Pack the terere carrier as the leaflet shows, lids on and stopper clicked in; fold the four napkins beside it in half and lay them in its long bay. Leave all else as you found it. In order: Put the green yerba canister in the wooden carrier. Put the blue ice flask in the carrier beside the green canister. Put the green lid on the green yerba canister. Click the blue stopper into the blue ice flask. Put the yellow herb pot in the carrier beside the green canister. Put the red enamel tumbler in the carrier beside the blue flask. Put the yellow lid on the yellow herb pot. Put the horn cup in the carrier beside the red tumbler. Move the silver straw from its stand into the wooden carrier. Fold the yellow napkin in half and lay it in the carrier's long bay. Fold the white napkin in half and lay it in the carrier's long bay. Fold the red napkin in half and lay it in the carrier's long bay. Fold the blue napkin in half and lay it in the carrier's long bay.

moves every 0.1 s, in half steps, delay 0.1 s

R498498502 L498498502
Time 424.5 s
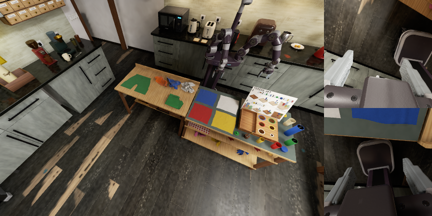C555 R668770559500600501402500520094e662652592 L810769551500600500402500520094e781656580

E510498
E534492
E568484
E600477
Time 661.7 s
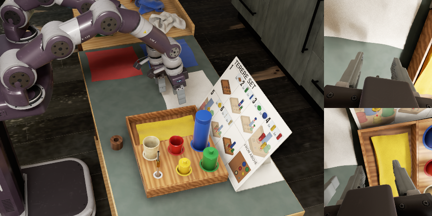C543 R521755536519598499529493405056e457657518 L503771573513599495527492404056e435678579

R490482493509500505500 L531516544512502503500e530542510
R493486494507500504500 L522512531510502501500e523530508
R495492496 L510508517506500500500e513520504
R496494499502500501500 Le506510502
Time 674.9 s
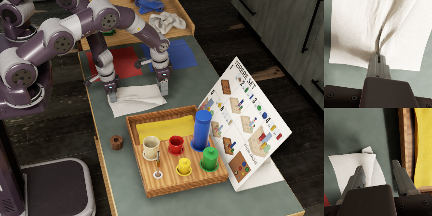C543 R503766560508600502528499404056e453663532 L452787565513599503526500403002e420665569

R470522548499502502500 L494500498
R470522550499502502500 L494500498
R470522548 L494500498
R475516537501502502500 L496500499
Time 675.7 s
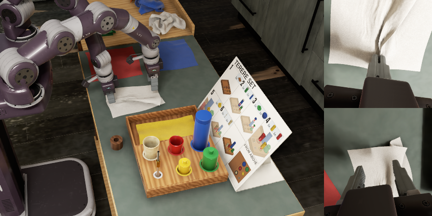C543 R494774576505600501526500403056e449672542 L450787565512599503526500403002e419665569

hold
R498498499
R498498499500500500460
R500504500500500500460
R500512500500500500475 L498498499498500499500
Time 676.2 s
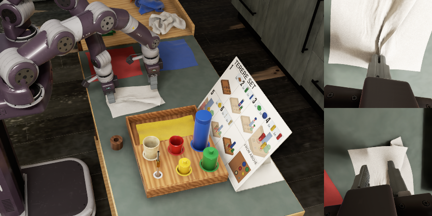C543 R494774577505600501526500403022e449672542 L450787565512599503526500403002e419665569

R502520499 L498498499494500498500
R504526499501500498500 L498500499492500498500
R506530500 L498500499492500498500
R504530499501500498500 L498498499492498498500
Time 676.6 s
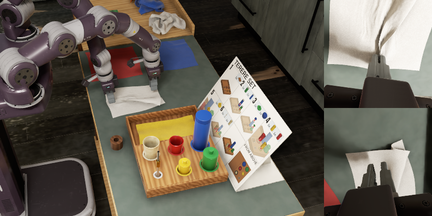C543 R495779577505600501526500403013e450676542 L450787565513599499526495403002e421664569

R506528500 L498498499492498498500
R504528501501500498500 L498498499492500498500
R502524501 L498500499490500497500
R500518500 L496500499490500497500
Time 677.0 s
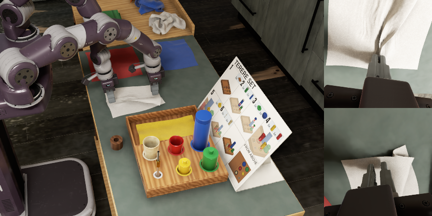C543 R496786577506600501526500403013e451683543 L450787565515599493526490404002e427662570

R498516499 L496498499490500497500
R498512499 L498498499490500497500
R497508503 L498498499492500498500
R496502507 L498500499494500498500
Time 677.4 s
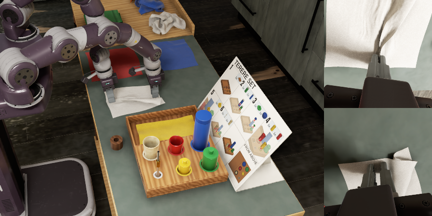C543 R496789577506600501526500403013e451686543 L450787565516598486526482405002e430662573

R492504514
R490504520
R487504523
R487504525
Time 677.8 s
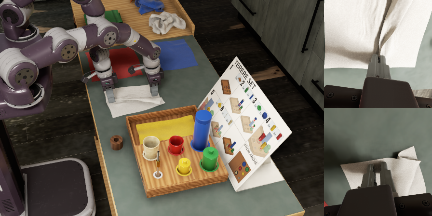C543 R495789580506600501526500403013e450688544 L450787565517597485526481405002e431662574

R487504525
R487504525 L498498499498500499500
R487504525
R487504525
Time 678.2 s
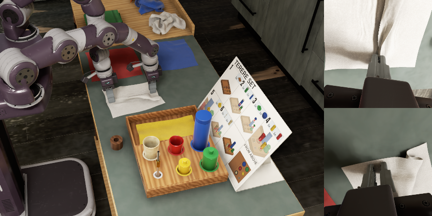C543 R493789585506600501526499403013e448690546 L450787565517597484526480406002e431662574

R487504523
R485504523
R488504520 L498500499499500498500
R490504514
